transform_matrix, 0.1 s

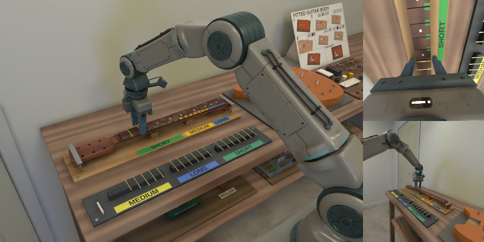R 670 155 59, 1 0 -100, -100 0 -1, 46. Base. Camera -46 468 650, 67 -45 -59, -54 -84 3
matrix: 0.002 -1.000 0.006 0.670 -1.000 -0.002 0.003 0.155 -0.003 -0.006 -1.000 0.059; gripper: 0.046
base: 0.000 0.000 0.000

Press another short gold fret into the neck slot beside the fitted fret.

matrix: 0.002 -1.000 0.009 0.670 -1.000 -0.002 0.003 0.156 -0.003 -0.009 -1.000 0.049; gripper: 0.036
